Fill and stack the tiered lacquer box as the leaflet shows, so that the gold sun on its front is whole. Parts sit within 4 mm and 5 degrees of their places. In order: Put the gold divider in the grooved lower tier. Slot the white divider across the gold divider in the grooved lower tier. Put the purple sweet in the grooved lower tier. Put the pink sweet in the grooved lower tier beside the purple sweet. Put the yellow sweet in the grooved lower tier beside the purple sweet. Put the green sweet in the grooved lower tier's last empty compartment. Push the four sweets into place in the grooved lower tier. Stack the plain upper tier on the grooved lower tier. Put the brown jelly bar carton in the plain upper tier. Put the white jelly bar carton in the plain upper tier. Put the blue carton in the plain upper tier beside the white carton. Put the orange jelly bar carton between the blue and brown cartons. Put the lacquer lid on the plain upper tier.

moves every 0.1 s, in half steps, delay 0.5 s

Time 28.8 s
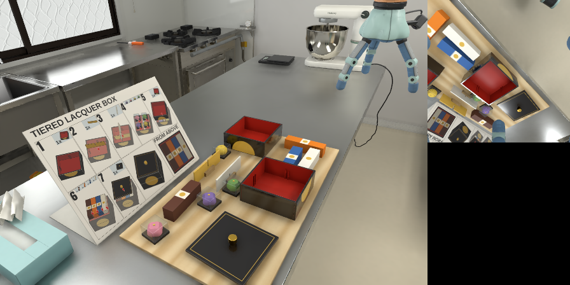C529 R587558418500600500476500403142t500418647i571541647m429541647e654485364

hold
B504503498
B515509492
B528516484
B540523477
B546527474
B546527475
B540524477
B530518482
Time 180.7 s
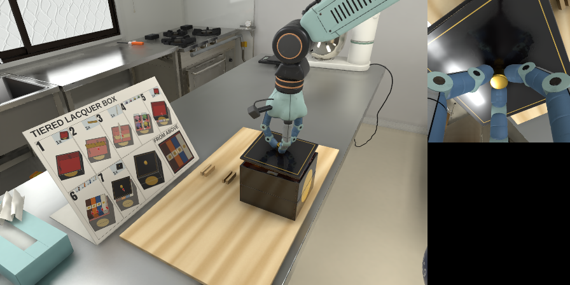C529 R537596412498600508505492600014t500485646i513508646m487508645e602490368

R500504500493500499500
R500508503491500498500
R499510504491500498500
R500508503491500498500
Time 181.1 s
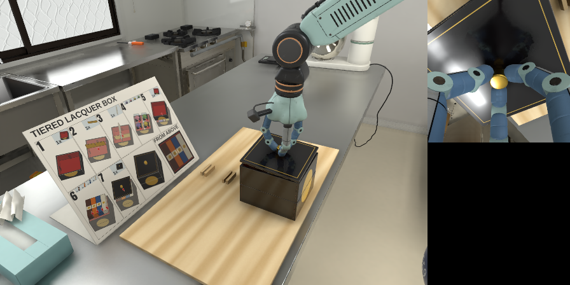C529 R537597411498600509505491599014t500485646i513508646m487508645e602490368

R500504503493500499500
R499504502
hold
hold
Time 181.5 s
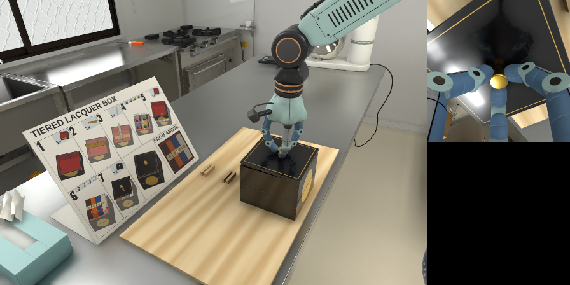C529 R537598411499600505505495600014t500485646i513508646m487507645e601491369

hold
Rt500507497i492494496m508495496
Rt500500501i499500500m501500500
Rt500498500i502501500m498501500
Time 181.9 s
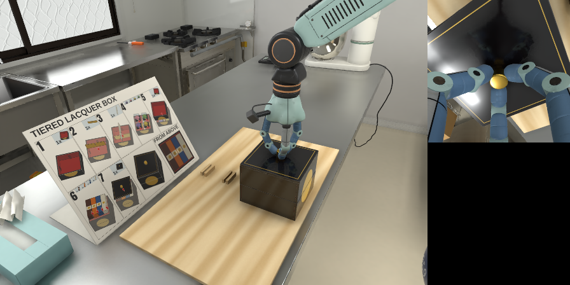C529 R537600411499600500505500600014t500485646i513507646m487507645e599492371

Rt500496500i503502500m497502500
Rt500493499i507504499m493504500
Rt500493500i507504500m493504501
Ri505503500
Ri502501501m498501501
R500494500
R500486500
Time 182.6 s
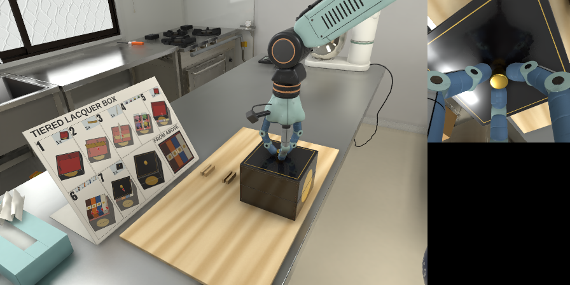C529 R537600411499600500505500600021t500481646i516509646m485509645e599492371

R502470501
R502452501
R510440503
R520434507
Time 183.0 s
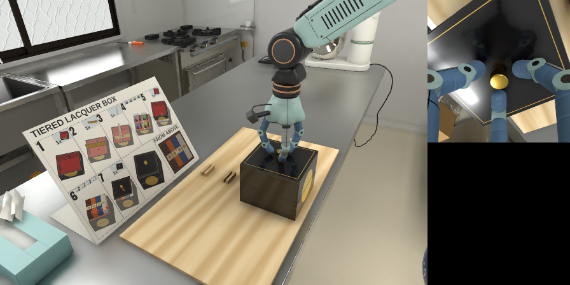C529 R537600411499600500505500600034t500475646i522513646m479513647e599492371

R537432512
R550436518
R559444520
R557452519
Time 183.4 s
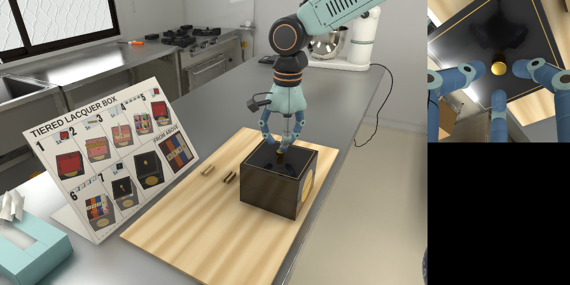C529 R537591411499600500505500600034t500475646i522513647m479512647e602490369

R545462514
R529476509
R515488507
R505496504
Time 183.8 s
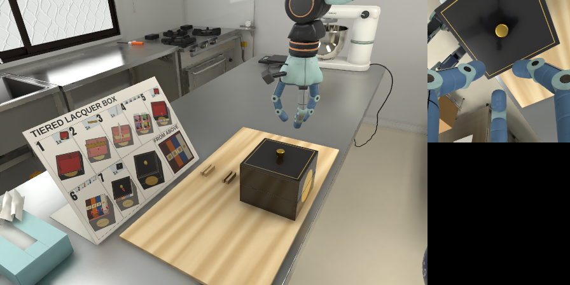C529 R546577414499600500505500600034t500475646i522513647m479512647e610487365

hold
hold
hold
hold
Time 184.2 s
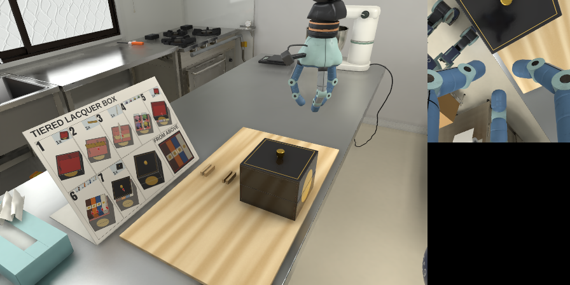C529 R555570417499600500505500600034t500475646i522513647m479512647e616486360

hold
hold
hold
hold
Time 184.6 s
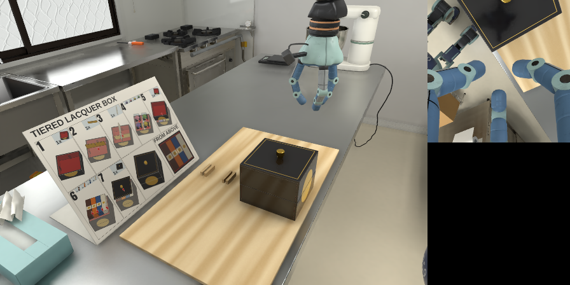C529 R555570417499600500505500600034t500475646i522513647m479512647e617486360

hold
hold
hold
hold
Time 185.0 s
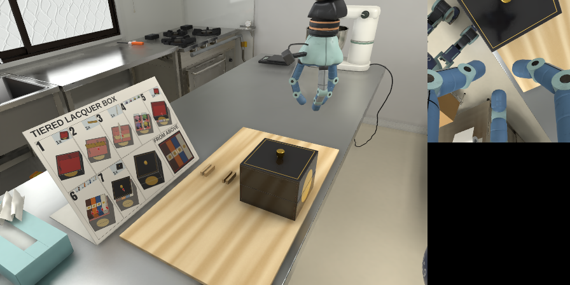C529 R555570417499600500505500600034t500475646i522513647m479512647e617486360

done
